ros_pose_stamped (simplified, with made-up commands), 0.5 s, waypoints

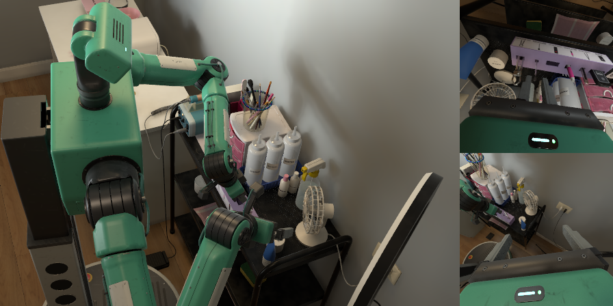R 420 -318 461, 60 43 -67, 73 -63 25, 110. L 469 23 143, 45 9 -89, -20 98 0, 22. Base. Camera 91 -1035 1527, 20 66 -73, 97 -21 8
right_pose: {position: {x: 0.4197, y: -0.3185, z: 0.4612}, orientation: {x: -0.810, y: -0.425, z: -0.400, w: 0.056}}
right_gripper: {position: 0.1100}
left_pose: {position: {x: 0.4685, y: 0.0227, z: 0.1431}, orientation: {x: -0.100, y: 0.967, z: 0.024, w: 0.234}}
left_gripper: {position: 0.0220}
base: {forward: 0.0000, left: 0.0000, turn_left: 0.000}

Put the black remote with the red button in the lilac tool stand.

right_pose: {position: {x: 0.4193, y: -0.3175, z: 0.4616}, orientation: {x: -0.810, y: -0.425, z: -0.400, w: 0.056}}
left_pose: {position: {x: 0.4390, y: 0.1189, z: 0.1830}, orientation: {x: -0.243, y: 0.943, z: -0.115, w: 0.195}}
left_gripper: {position: 0.0441}
base: {forward: -0.0001, left: 0.0001, turn_left: 0.000}
